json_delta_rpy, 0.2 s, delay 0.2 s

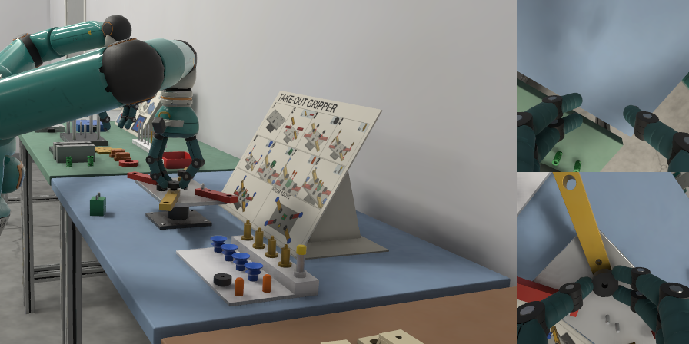R 468 -120 950, 0 0 -100, -84 54 0, 18, tips 0 -18 145, 12 17 147, -12 17 146. L 392 335 1005, 0 0 -100, -78 -63 0, 41, tips 0 30 145, 12 -29 146, -12 -29 146. Base. Camera 250 -1367 1217, 29 94 -19, 96 -29 5

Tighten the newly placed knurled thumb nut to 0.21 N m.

{"right": {"position": {"x": 0.0, "y": -0.1, "z": 0.0}, "rotation": {"roll": -0.2, "pitch": -0.1, "yaw": -24.7}, "grip": 0.02}}
